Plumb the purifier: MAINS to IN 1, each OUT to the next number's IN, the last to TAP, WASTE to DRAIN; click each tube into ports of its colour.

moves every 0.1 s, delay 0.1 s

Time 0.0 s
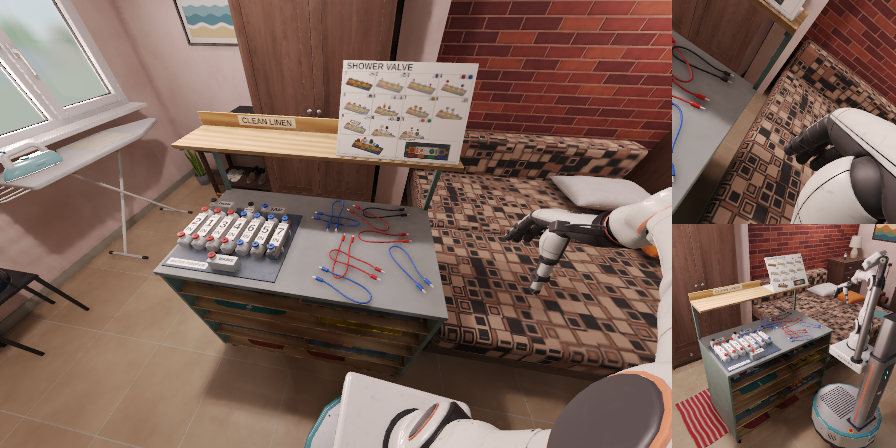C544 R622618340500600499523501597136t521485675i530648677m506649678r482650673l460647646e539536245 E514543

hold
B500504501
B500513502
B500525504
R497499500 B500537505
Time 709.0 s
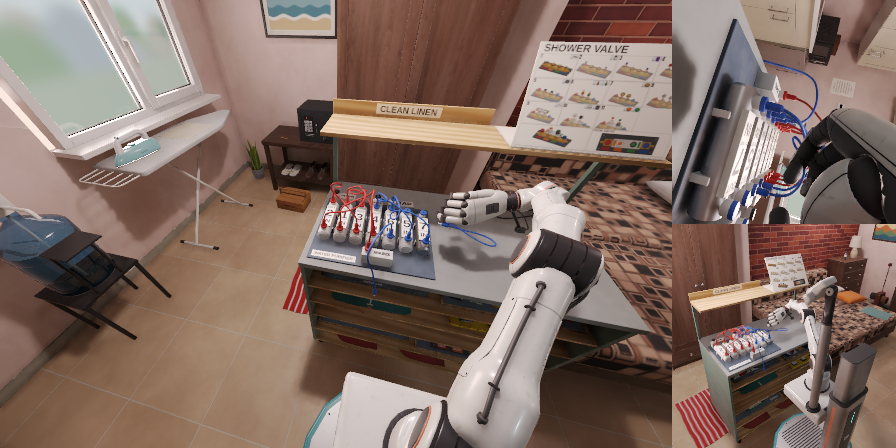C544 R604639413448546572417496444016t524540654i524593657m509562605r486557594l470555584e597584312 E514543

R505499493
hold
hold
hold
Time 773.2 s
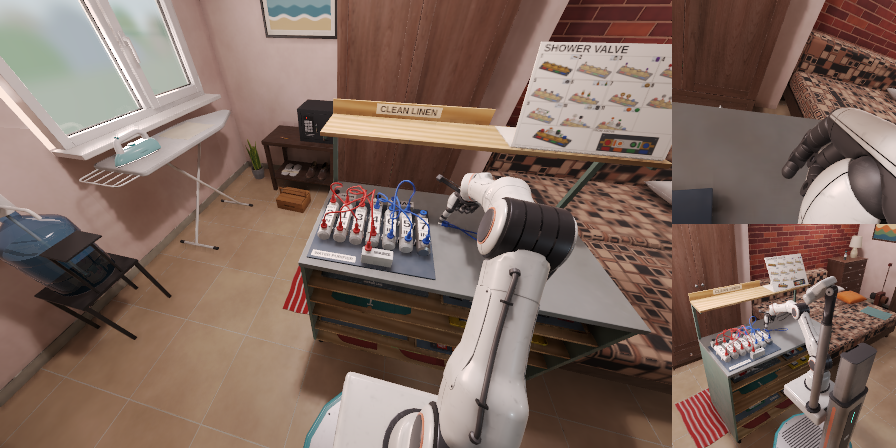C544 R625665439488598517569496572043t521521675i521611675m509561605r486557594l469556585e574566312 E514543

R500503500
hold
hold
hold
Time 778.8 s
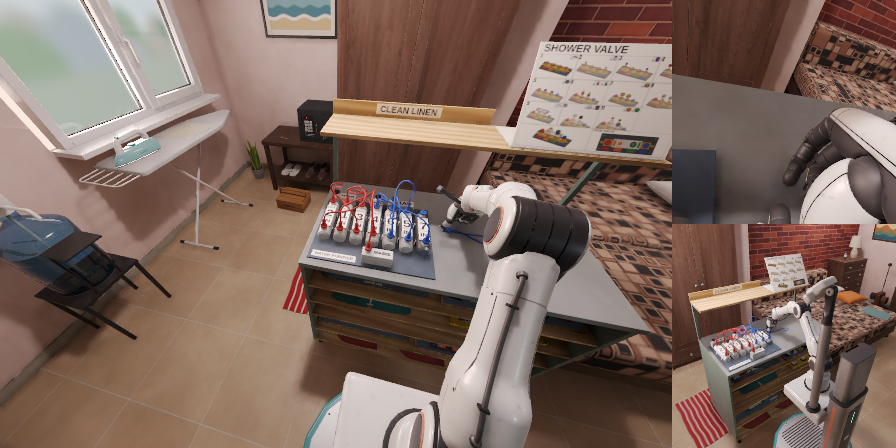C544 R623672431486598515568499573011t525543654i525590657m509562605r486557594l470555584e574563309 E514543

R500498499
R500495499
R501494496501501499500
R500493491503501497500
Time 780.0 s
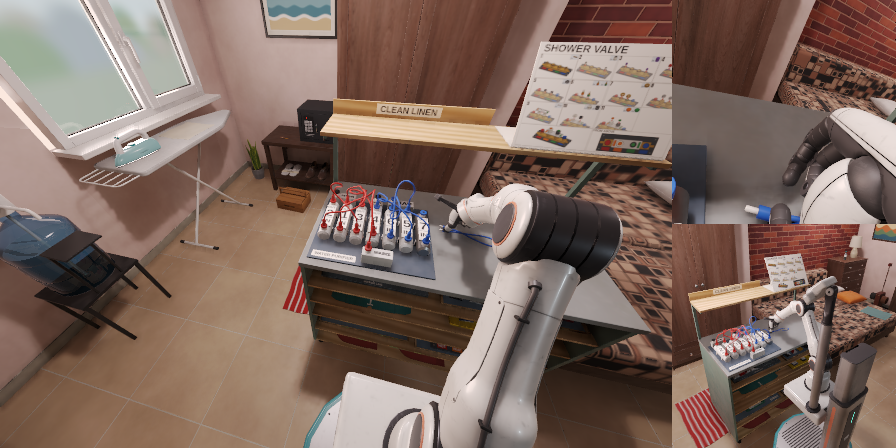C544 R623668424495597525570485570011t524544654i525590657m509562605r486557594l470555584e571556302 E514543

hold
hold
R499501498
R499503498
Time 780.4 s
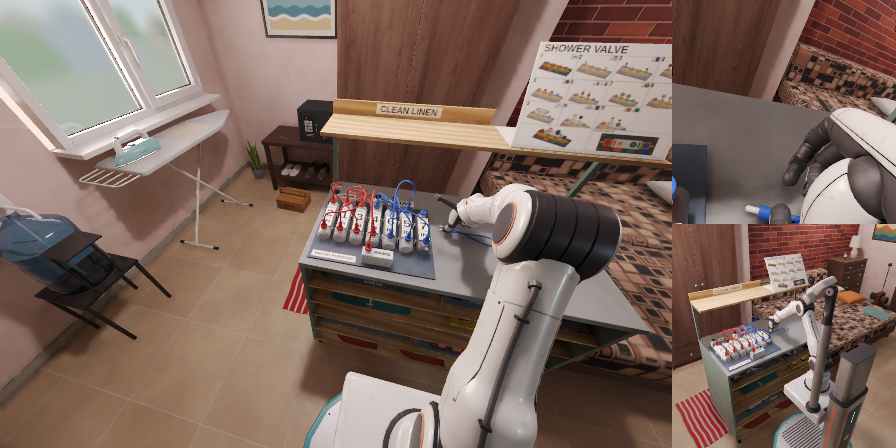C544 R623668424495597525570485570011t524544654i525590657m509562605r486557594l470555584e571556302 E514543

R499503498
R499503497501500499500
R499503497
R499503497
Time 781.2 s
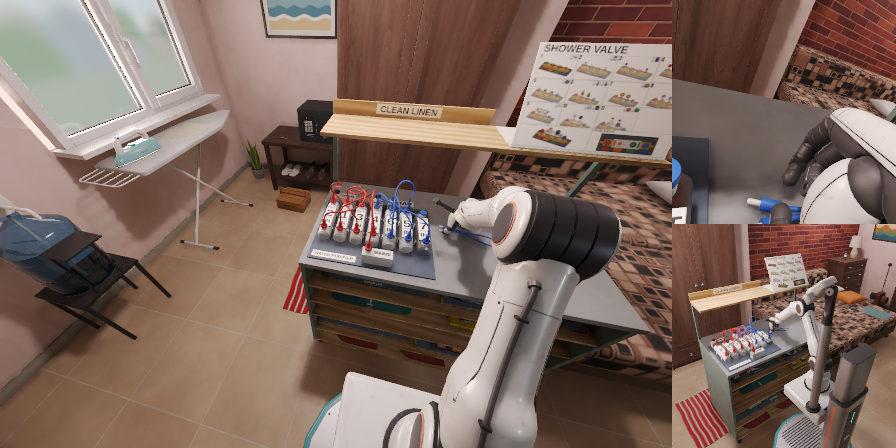C544 R623670423496597526570484570010t524544654i525590657m509562605r486557594l470555584e571556302 E514543

Rt500499501
hold
hold
R501499500t500498501
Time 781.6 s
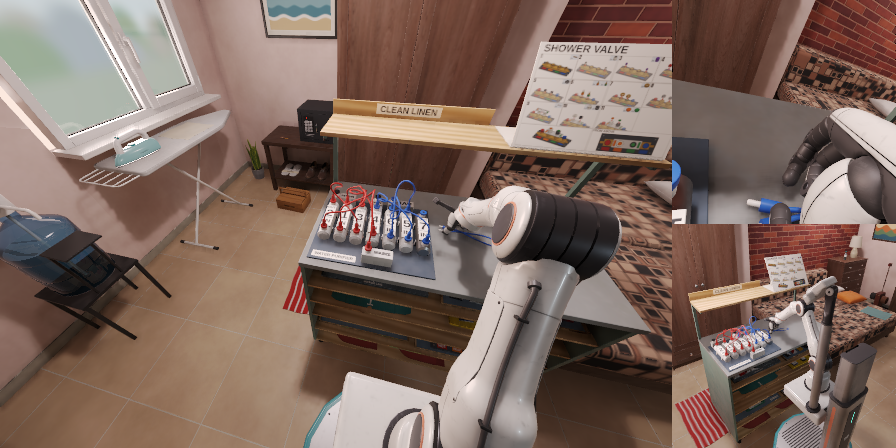C544 R623670423496597526570484570010t524544654i525590657m509562605r486557594l470555584e571556302 E514543

R504500499500500499500
R508500497501501499500
R512500496
R514500495
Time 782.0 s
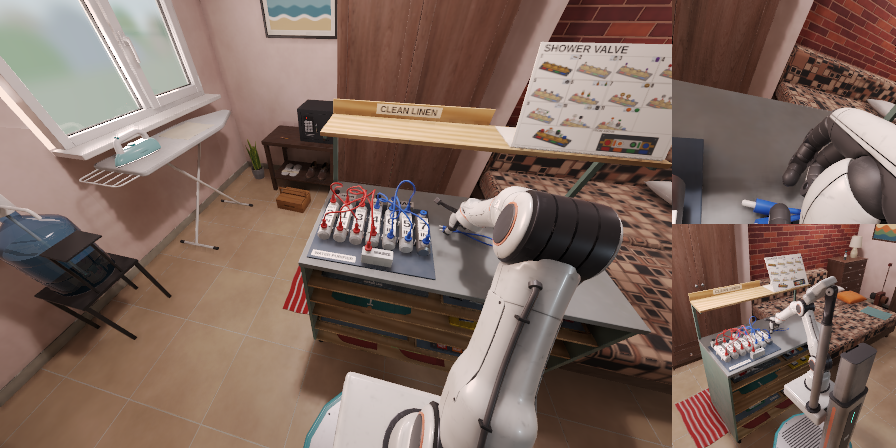C544 R626670422497596526570483569011t525543655i525590657m509562605r486557594l470555584e572556302 E514543

R515499495
R515499495
R515498496
R515499495t500501500
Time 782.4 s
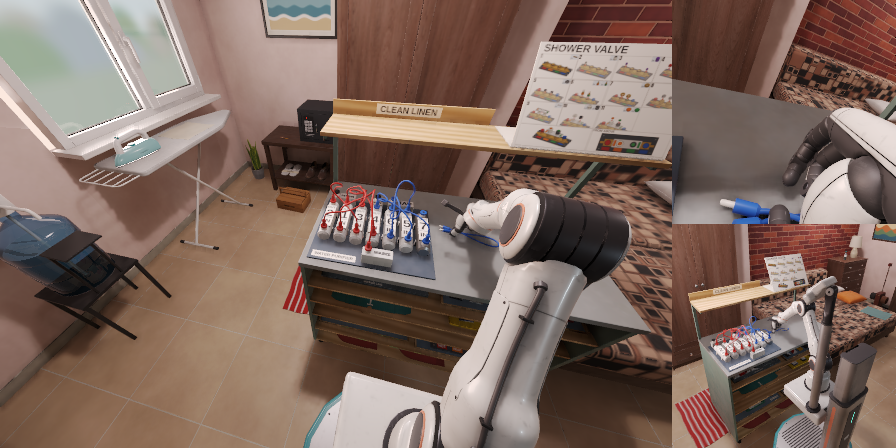C544 R632671420497596527570483569012t524542655i525590657m509562605r486557594l470555584e574557302 E514543

R513499496
R510500497
R506499498
Rt500500499
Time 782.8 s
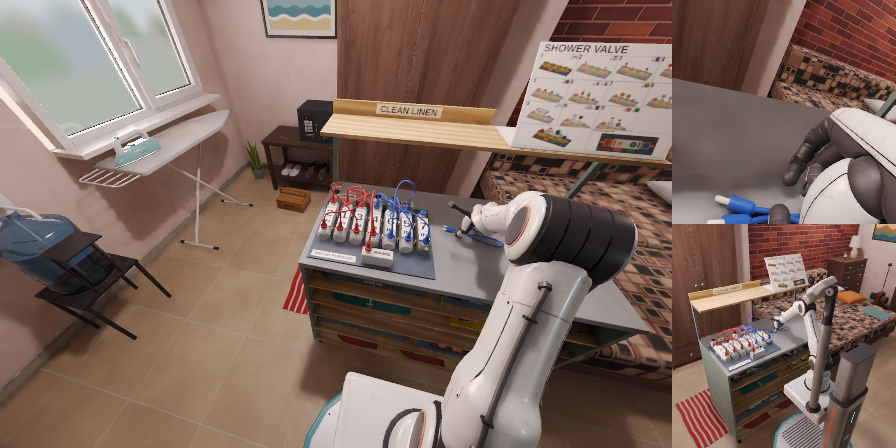C544 R636671419497596527570483569011t525543655i525590657m509562605r486557594l470555584e576557302 E514543

R501498499
hold
hold
R499499499499499500500
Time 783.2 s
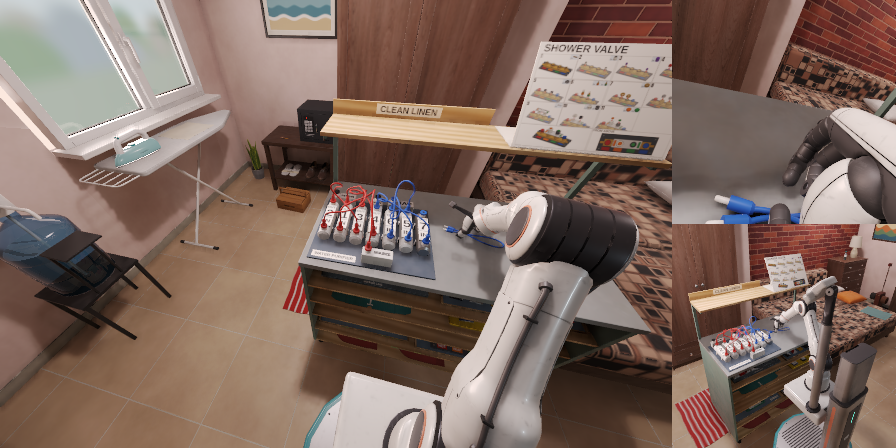C544 R636671419497596527570483569011t525543654i525590657m509562605r486557594l470555584e576557302 E514543

hold
R499498500
hold
hold
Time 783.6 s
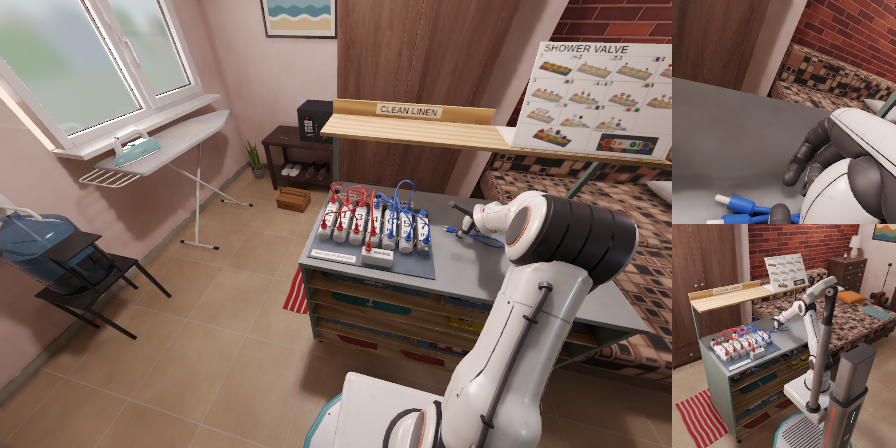C544 R636671419497597526570483570011t525543654i525590657m509562605r486557594l470555584e576557302 E514543

hold
R500499499500500500500t500504501i501495500
hold
Rt500504500i501494500
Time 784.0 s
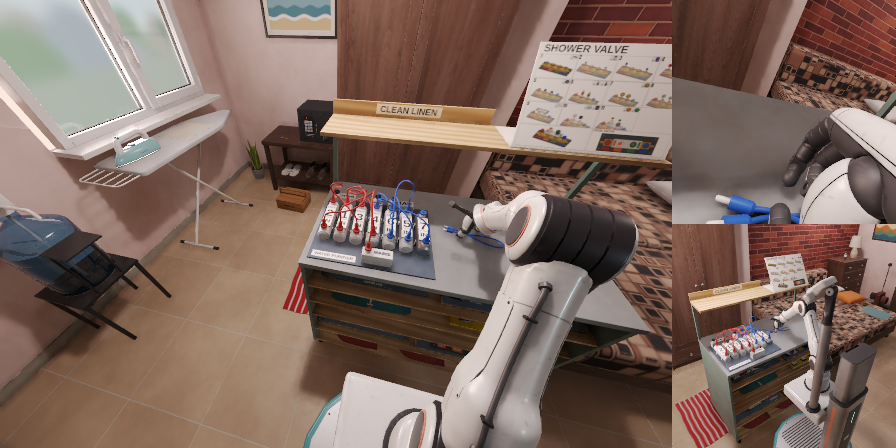C544 R636671419497597526570483570008t525545655i525588657m509562605r486557594l470555584e576557302 E514543

Rt499503500i500494500
Ri500494500
Rt500503500i501494500
Rt501504499i501494499
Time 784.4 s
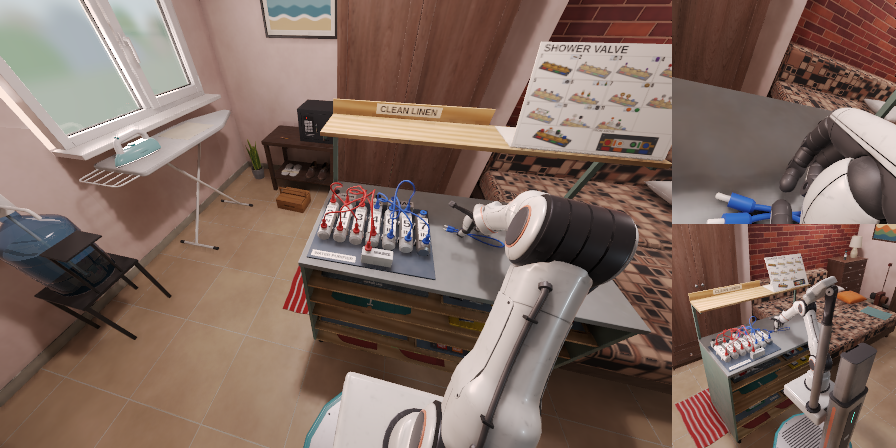C544 R636671419497597526570483570001t524549655i526581657m509562605r486557594l470555584e576557302 E514543

Rt501504499i501494499
Rt500504500i500495500
Rt499504500i500495500
Rt500504500i501495499
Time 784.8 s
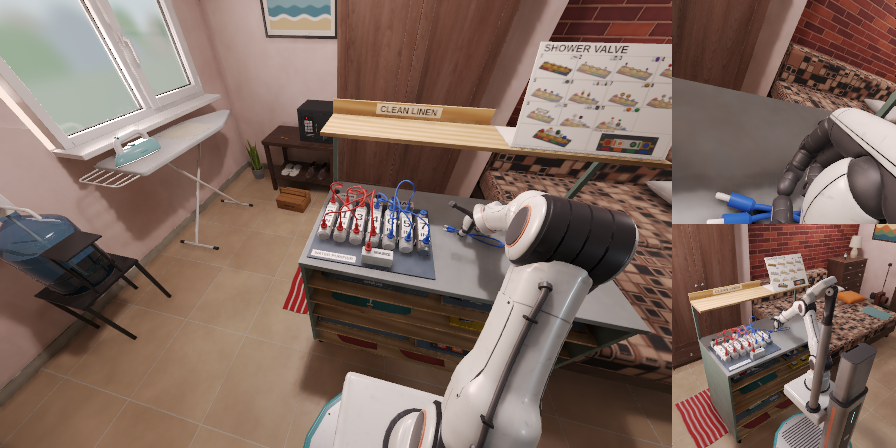C544 R636671419497597526570483570000t524554655i526574657m509562605r486557594l470555584e576557302 E514543

Rt500504500
Rt500505500
Ri500497499
Rt500506499
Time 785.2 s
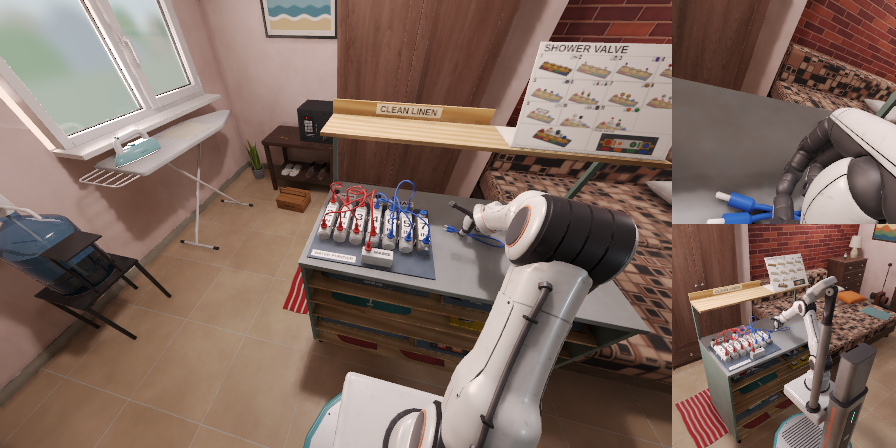C544 R636671419497597526570483570000t524556656i527573658m509562606r486557594l470555584e576557302 E514543

Rt500506499
Rt500506499
Rt501502498i501497498
Rt501505497i501494497m500500498r500500499l500501499
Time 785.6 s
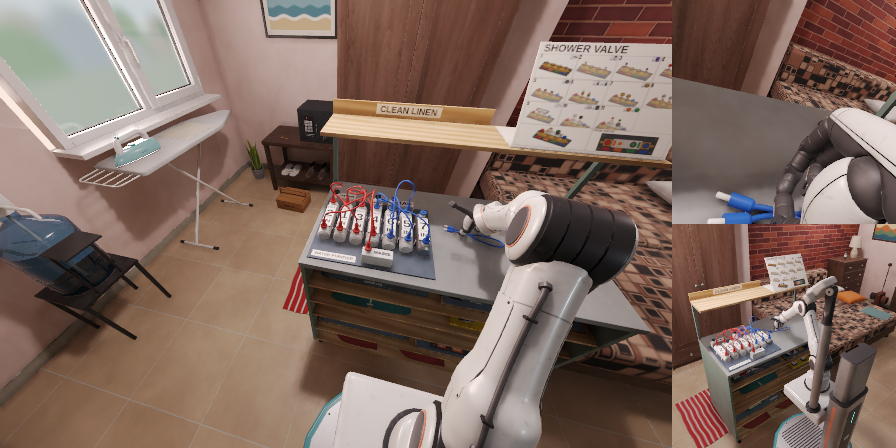C544 R636671419497597526570483570000t524558656i527574658m509562606r486557594l470555584e576557302 E514543

Rt501507496i501492495m500499495r500500496l501500496
Rt501508496i501492495l501501496
Rm500500495r500500496l501501496
Rm500500495r500500496l501501496
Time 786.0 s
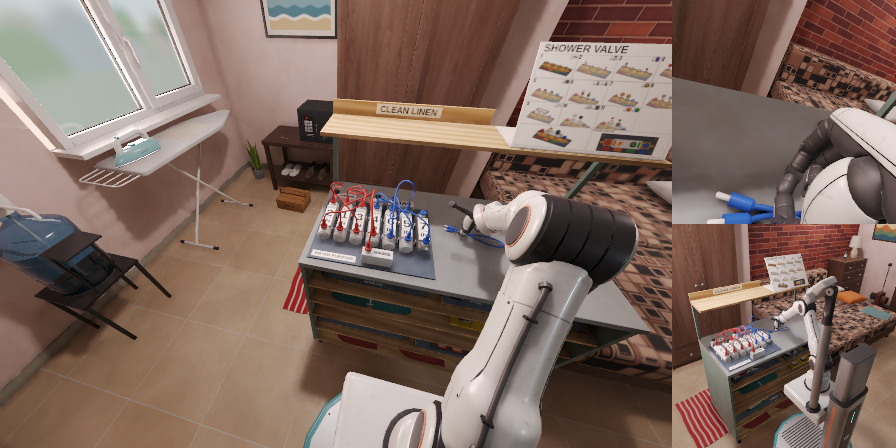C544 R636671419497597526570483570000t524558655i527573657m509561601r486557590l470556581e576557302 E514543

Rr499500496
Rm500500496r499501496l500501497
Rm500500496r500501496l500501497
Rm500500496r500501496l500501497
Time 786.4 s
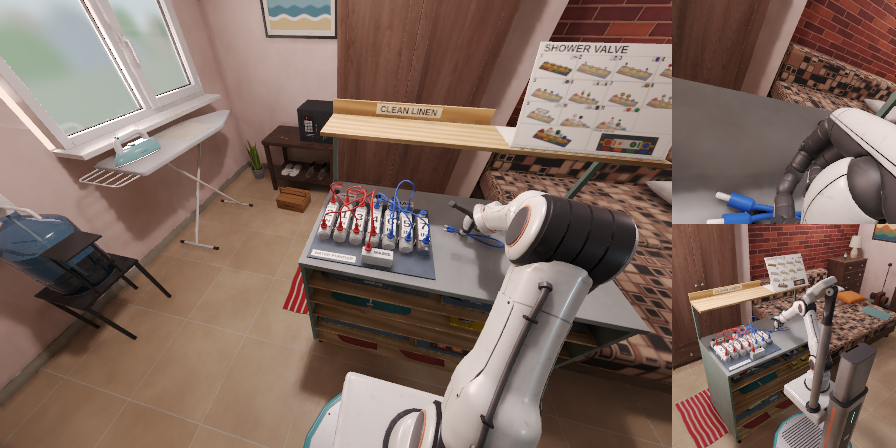C544 R636671419497597526570483570000t524558655i527573657m509562596r486557585l470557577e576557302 E514543

Rm500500496r500501496l500501497
Rm500501496
Rr499502498l500501498
Rm500502498l500501499
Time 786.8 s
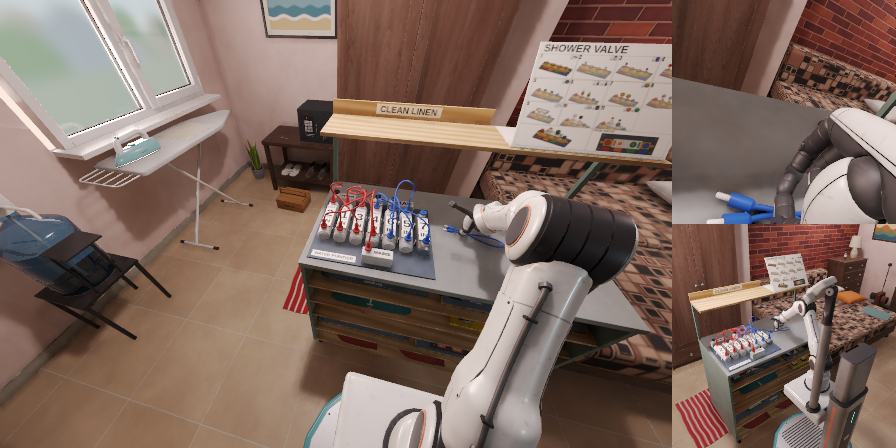C544 R636671419497597526570483570000t524558655i527573657m509563589r486559580l469559572e576557302 E514543

Rr499502499
Rr500502499
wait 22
R498498498499503501500
R497496497498506500500t501503497i500498497m500500503r500499502l501499502
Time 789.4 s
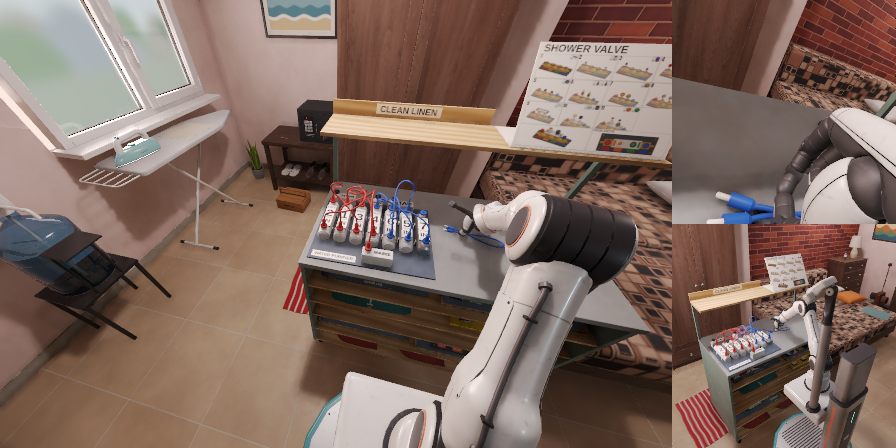C544 R636671419497597526570483570000t524558655i527573657m509564589r486561580l469560572e576557302 E514543

R499495497496504499500t501493499i499508498m500499506r500499506l501498505
R499496497494500500500t501487500i498515499m500498513r500495510l502495508
R498498496493497501500t500487501i498514501m500499507r500497511l501497509
R497499496494495502500i499509501
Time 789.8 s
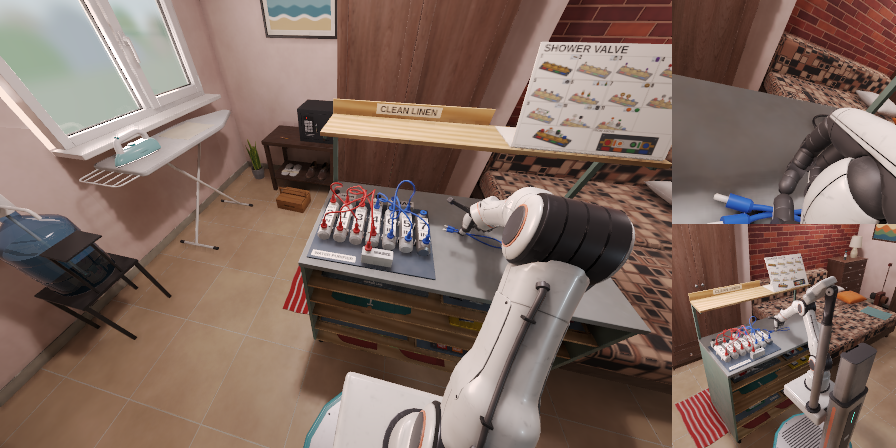C544 R636670418498598520573487567000t524552654i526581656m509562596r486559586l470557577e575557302 E514543

R497499497496493503500t500497500m499500503r500500503l500501504
R498500497497492504500m499500503r500500502l500500502
R499501497498491504500m500500503
R498501497500490504500m500500503
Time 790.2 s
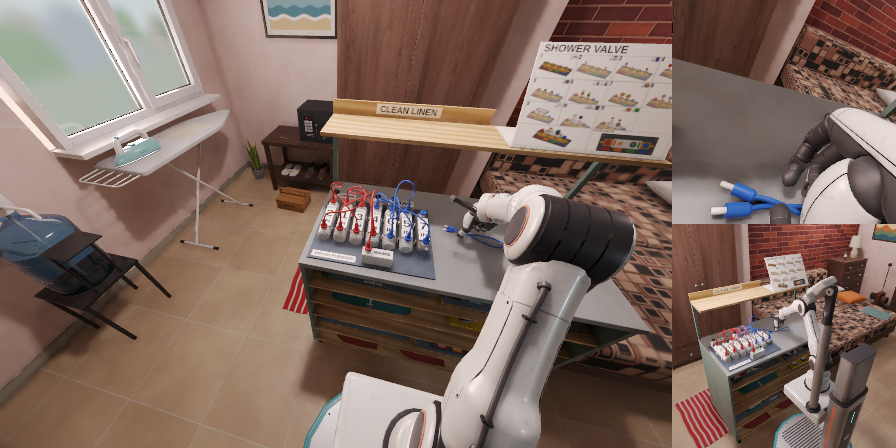C544 R635670417493599513567495574011t524544655i525590657m509562602r486557593l470556584e576558302 E514543

R498503498501492503500
R500507498m500500503
R500509499
R500506499m500500501
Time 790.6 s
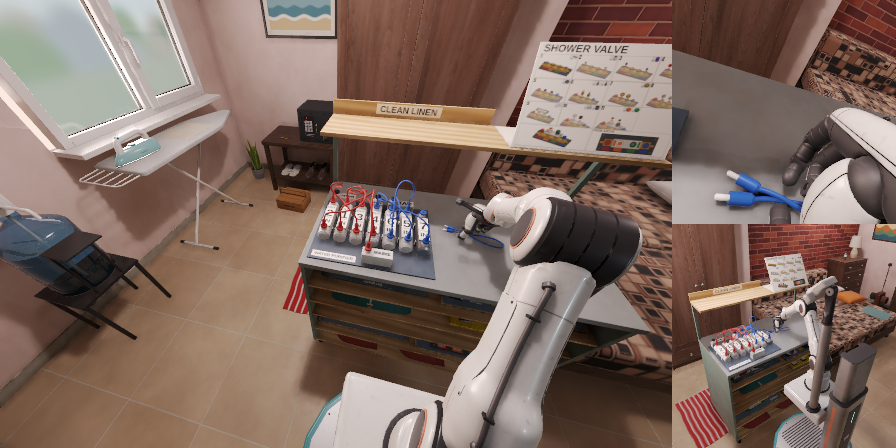C544 R634673416488599512559498581011t524544655i525590657m509562605r486557594l470555585e579559302 E514543

R500502499
hold
hold
Rt500501500i500499500
Rt500505500i500495500
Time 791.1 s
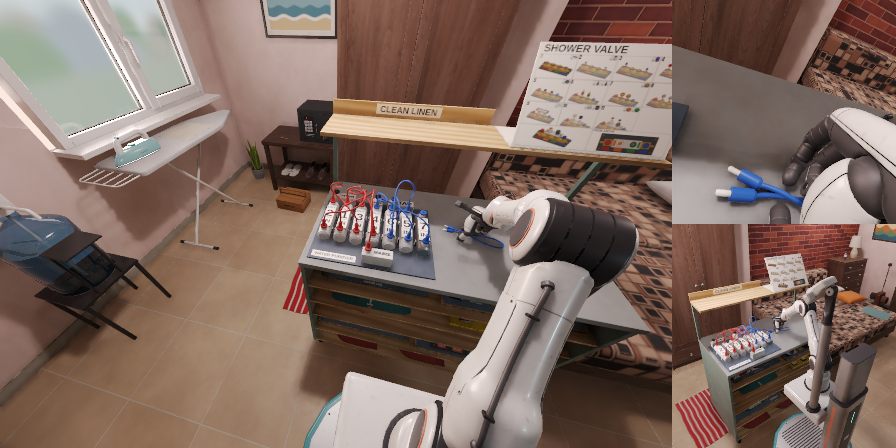C544 R634674416488599512559498581011t524544655i525590657m509562606r486557594l470555585e579560303 E514543

hold
Ri501495500
Rt500502500i501494500
Rt500502500
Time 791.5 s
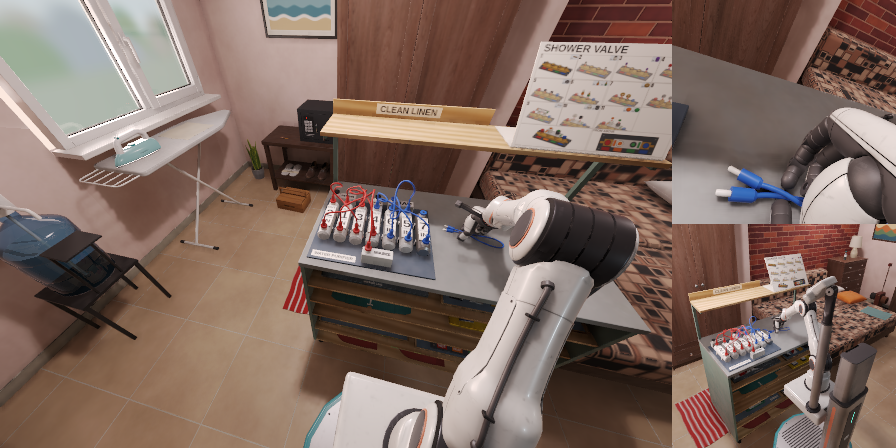C544 R634674416488599512559498581003t524548655i525585657m509562605r486557594l470555585e579560303 E514543

Rt500503500i500494500
Rt500504500i500494500
Rt500504500i501494500
Rt500504499i501494499
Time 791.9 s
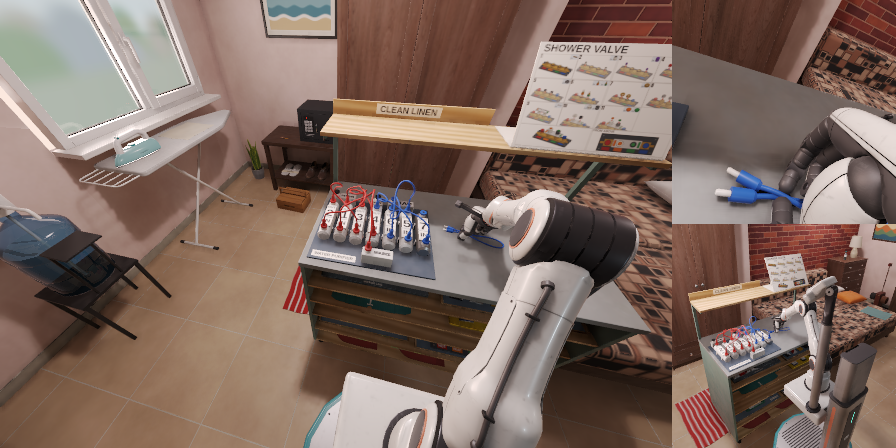C544 R634674416488599512559498581000t524552655i526578658m509561605r486557594l470555585e579560303 E514543

Rt500505500i501494499
Rt500505499i501494498
Rt500502498i500497498
Rt500505497i501494496m500500498r500501498l501501498
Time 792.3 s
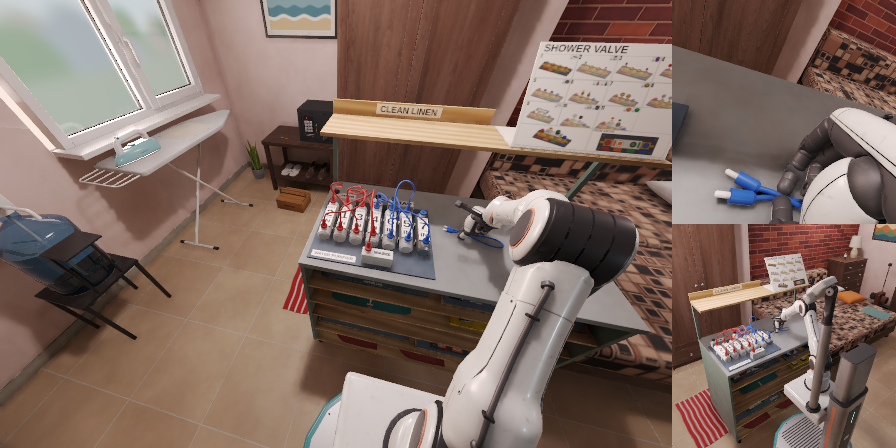C544 R634674416488599512559498580000t525554656i526576658m509562605r486557594l470555585e579560303 E514543

Rt500507496i501492495m500499495r500500496l501501496
Ri501492496r500500496
Rm500500495r500500496l501501496
Rm500500495r500500496l501501496
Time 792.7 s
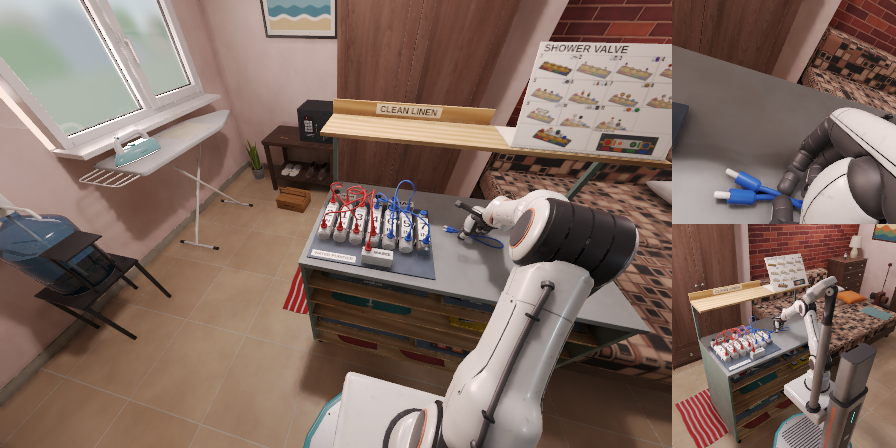C544 R634674416488599512559498580000t525554655i526575657m509561601r486557590l470556581e579560303 E514543

Rr500500496
Rm500500496r500501496l500501497
R499497499m500500496r500501496l500501497
R499494499499499500500m500500496r499501496l500501497
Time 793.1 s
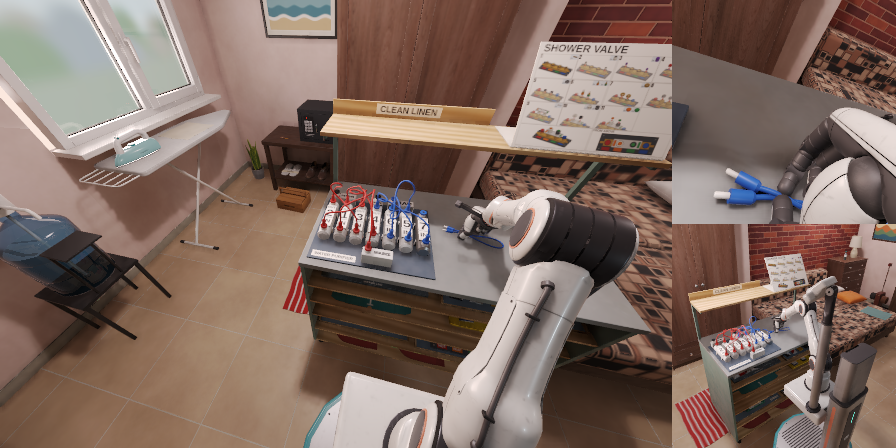C544 R634674416488599512559498581000t525554655i526575657m509561595r486557585l470558577e579560303 E514543

R499490499499497499500m500501496r499501496l500501497
R500487500499496498500l500501497
R500485499498496497500m500502498r500502498
R500483500498495497500m500502498
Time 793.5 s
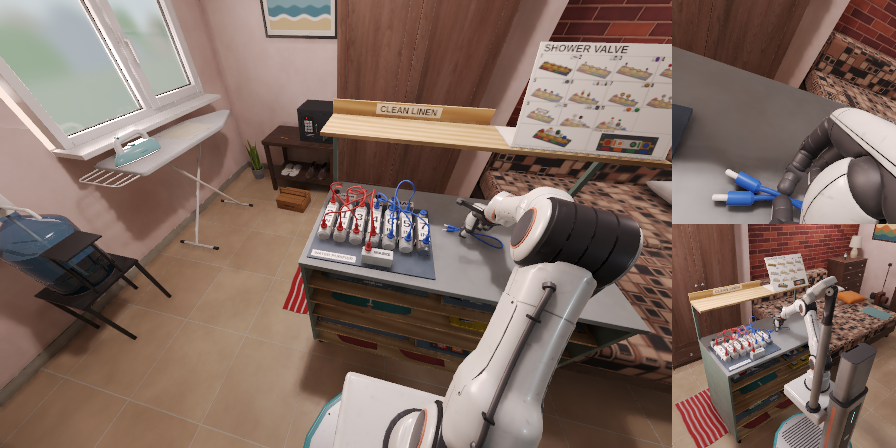C544 R634669416490599509555498583000t525554655i526575657m509563590r486558580l469559573e578558301 E514543

R499484500499496498500r500502499
R500487499499497498500r499502499
R499492499499498499500
hold
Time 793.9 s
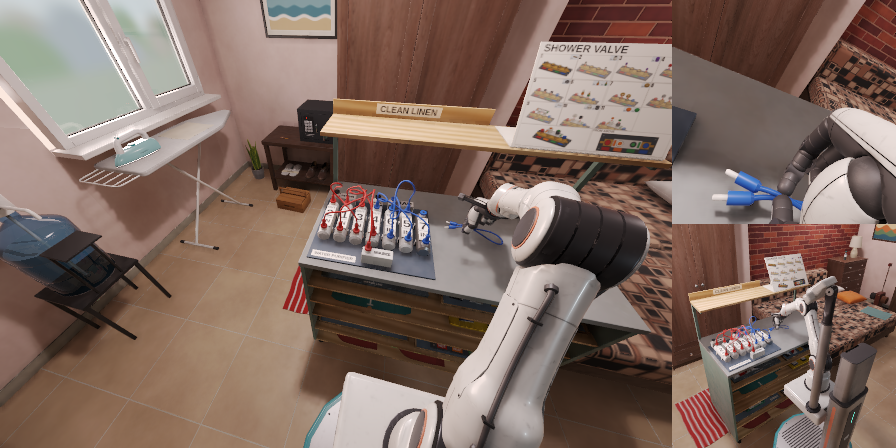C544 R634664416492599507551498586000t525554655i526575657m509564589r486561579l469559572e578557300 E514543

hold
R500499499
hold
R500502499
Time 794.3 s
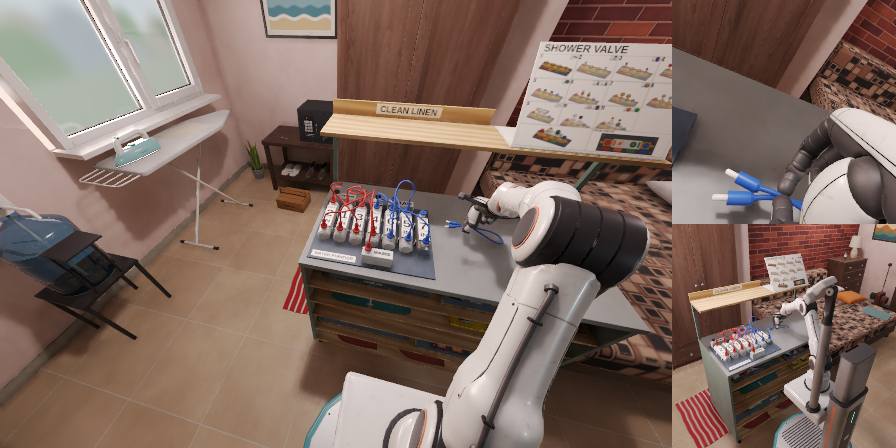C544 R634664416492599507551498586000t525554655i526575657m509564589r485561579l469559572e578557300 E514543

R500507499
R500513499
R500516499
R499516499
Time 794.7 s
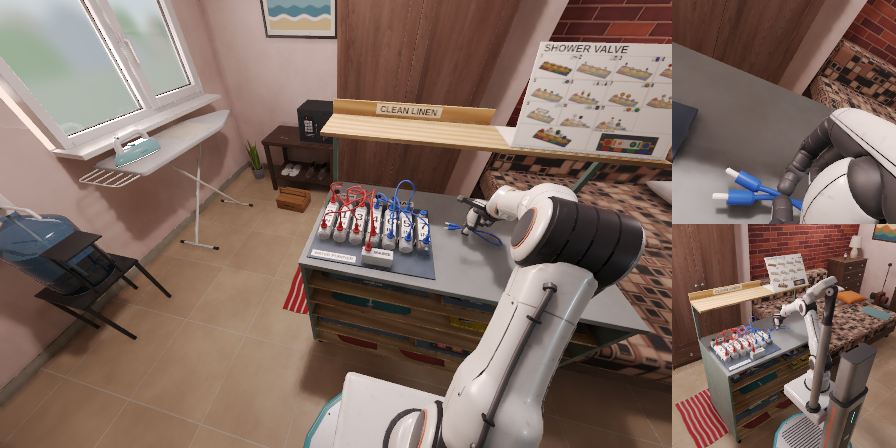C544 R634669416492599507551498586000t525554655i526575657m509564589r485561579l469559572e579559302 E514543

R499513499
R500509499
R500506499
R499503499
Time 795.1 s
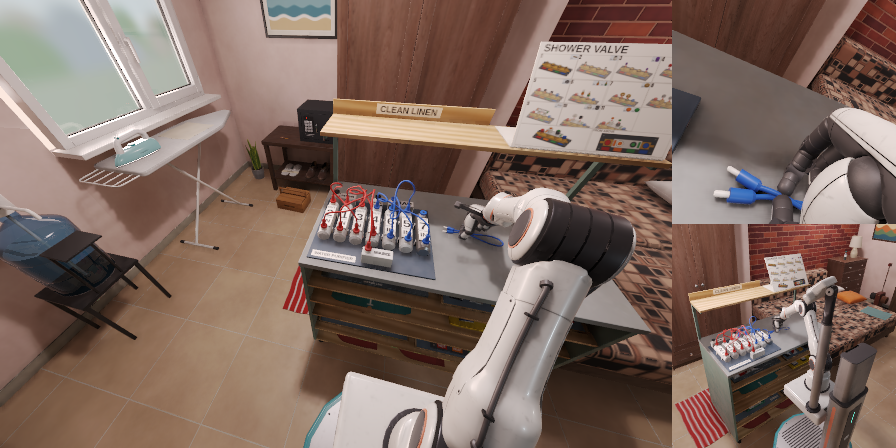C544 R634674416492599507551498586000t525554655i526575657m509564589r485561579l469559572e579560303 E514543

hold
hold
hold
Rt500506497i501494496m500500501r500500501l500500501
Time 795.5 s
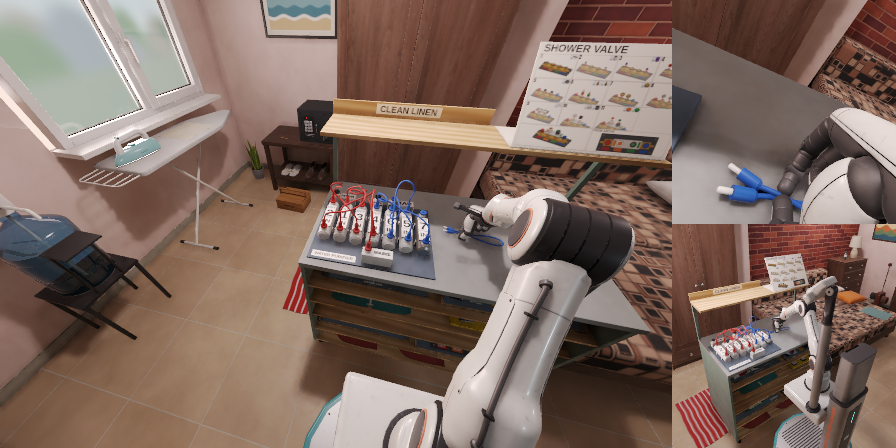C544 R634674416492599507551498586000t525554655i526575657m509564589r485561579l469559572e579560303 E514543

Rt500501498i500501498m500500503r500497504l501498505
Rt499496499i499508499m499499508r500498507l502497510
Rt499494500i499510500m499498509r500498512l501498507
Rt500494501i499508500m500499507r500499509
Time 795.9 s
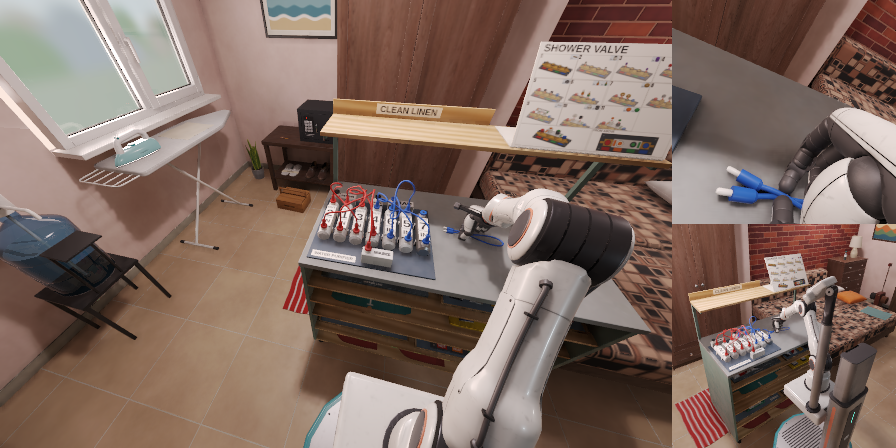C544 R634674416492599507551498586000t524552654i526580656m509563595r486558586l470556579e579560303 E514543

Rt500497501r500499506l500500502
Ri500501500m500500503l500500502
Ri500499500m500500503l500500502
Ri500499500m500500503l500500502
Rm500500503
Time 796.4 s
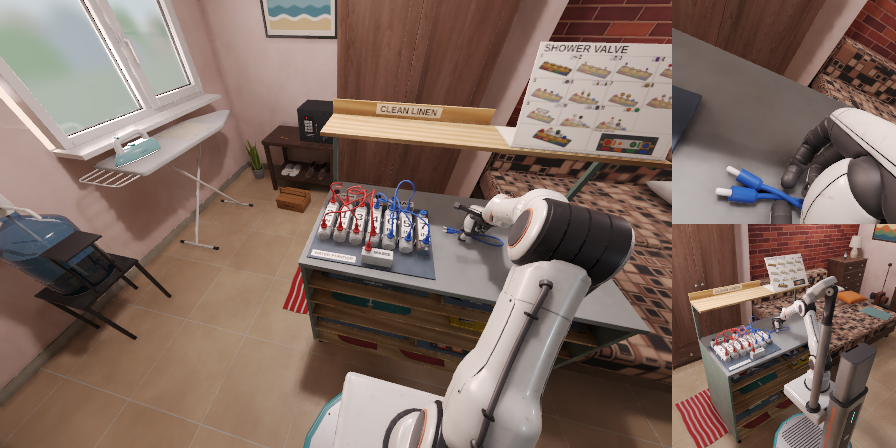C544 R634674416492599507551498586005t524547655i525586657m509562602r486557594l469556584e579560303 E514543

Rm500500503l501499501
R500498499l501499501
R500497499m500500502
R500495499
R500495500
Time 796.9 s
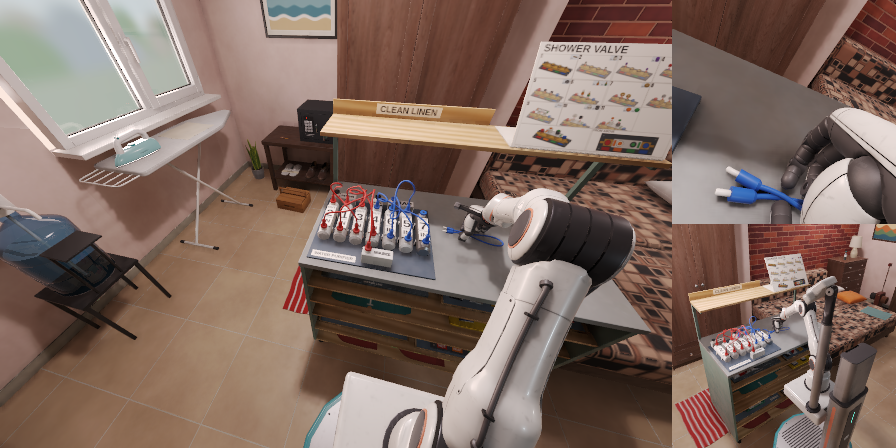C544 R634674416492599507551498586005t524547655i525586657m509562605r486557594l470555585e579560303 E514543

hold
R499499499
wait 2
Rt500505500i500495500
hold
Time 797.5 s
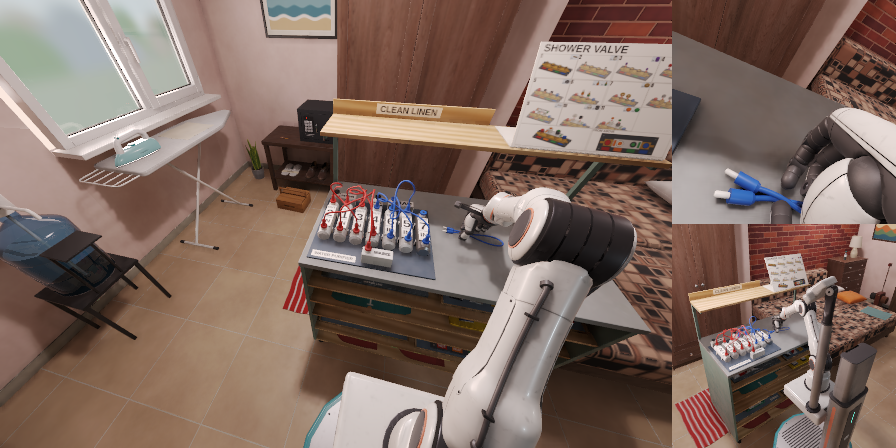C544 R634673416492599507551498586005t524548655i525586657m509562605r486557594l470555585e579560303 E514543

Rt500505500i501495500
Rt500503500i501495500
Rt500503500i501495500
Rt500503500i500495500
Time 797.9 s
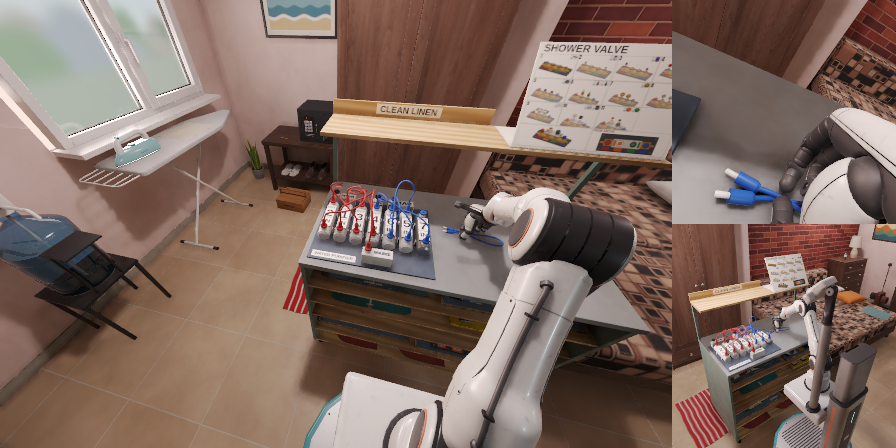C544 R634673416492599507551498586000t524553655i526580657m509562605r486557594l470555585e579560303 E514543

Rt500504500i500495500
Rt500505499i500494499
Rt500506499i501494498
Rt501502498i501497498
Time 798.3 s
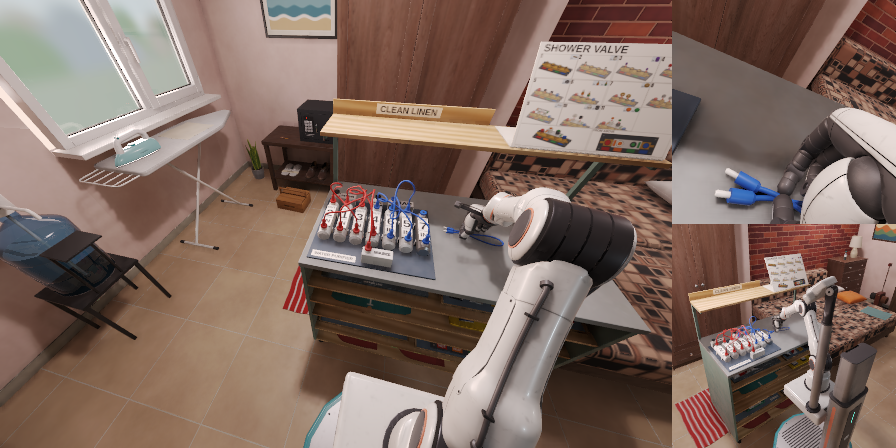C544 R634673416492599507551498586000t524555656i526576658m509562605r486557594l470555585e579560303 E514543

Rt501505497i501495497m500500498r500500499l500500499
Rt501507496i502492495m500499495r500500496l501500496
Rt501508496l501501496
Rm500500495r500500496l501501496
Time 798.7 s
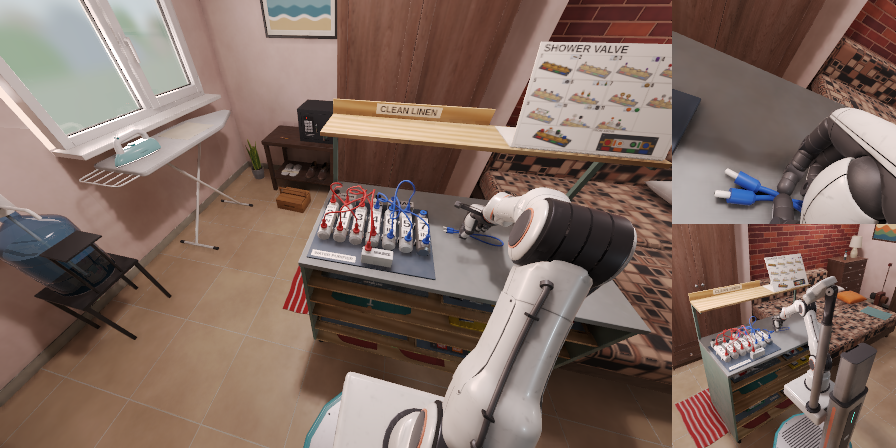C544 R634673416492599507551498586000t525556655i527576658m509561602r486557591l470556582e579560303 E514543

Rm500500495r500500496l501501496
Rr500501496
Rm500500496r500501496l500501497
R500497499m500500496r500501496l500501497
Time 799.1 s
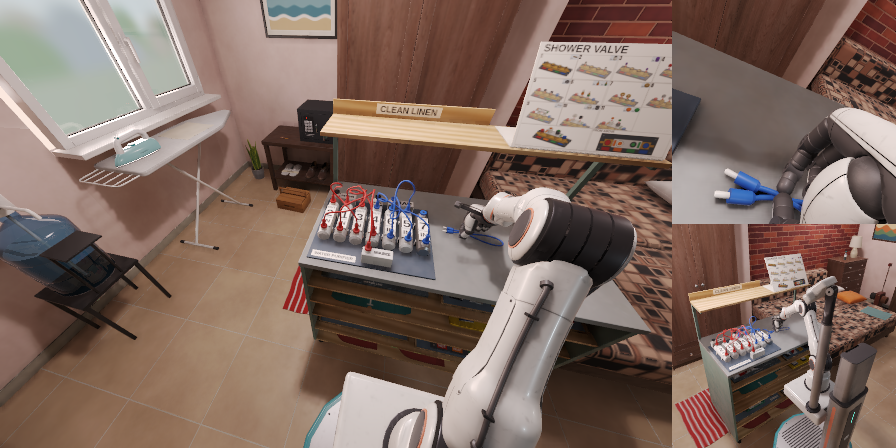C544 R634673416492599507551498586000t525556655i527576658m509561597r486557586l470557578e579560303 E514543

R500495499m500500496r500501496l500501497
R500491499m500501496r500501496l500501497
R499488499m500501497
R499486499m500502498r499502498l500501498
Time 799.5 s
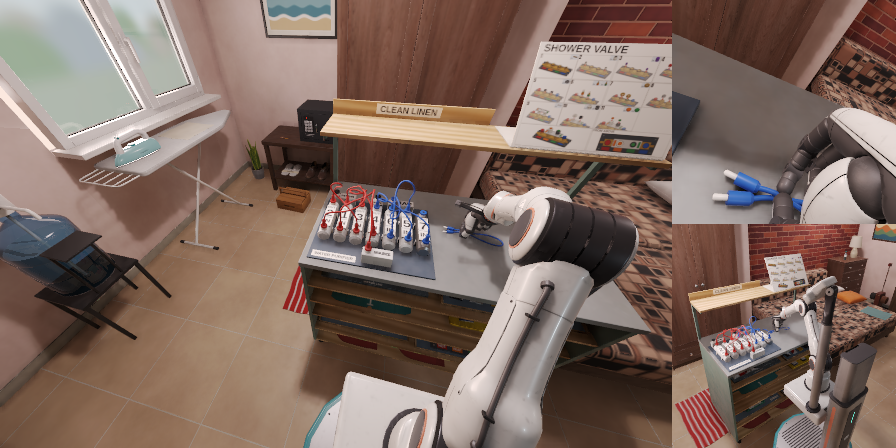C544 R634671416492599507551498586000t525556655i527576658m509562592r486558582l469558574e579559302 E514543

R500485499m500502498
R500486500r499502499
R500489499r500502499
R499494499
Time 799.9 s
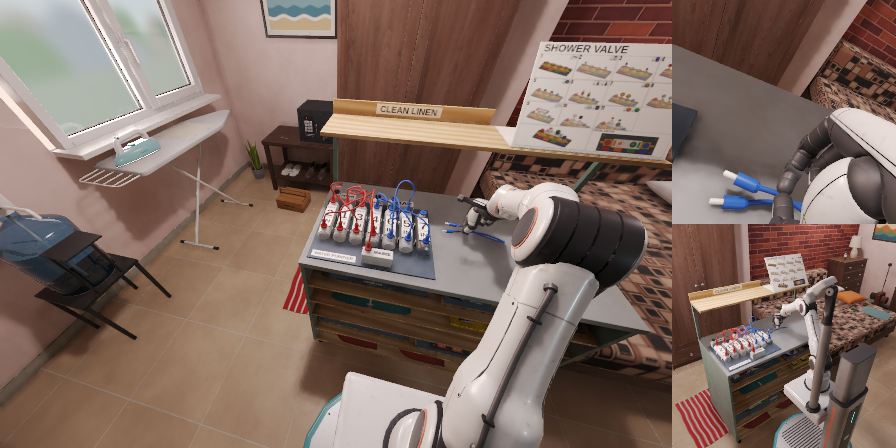C544 R634665416492599507551498586000t525556655i527576658m509564589r486560580l469559572e578557300 E514543

hold
hold
hold
R500498495500497500500
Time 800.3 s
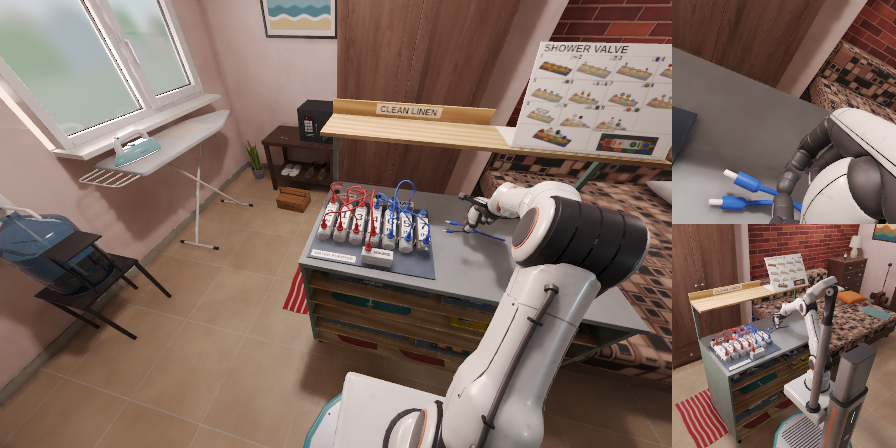C544 R634664416492599507551498586000t525556655i527576658m509564589r486561579l469559572e578557300 E514543

R500498490500495500500
R500498485500494500500
R499499483501492500500
R499501482501491501500
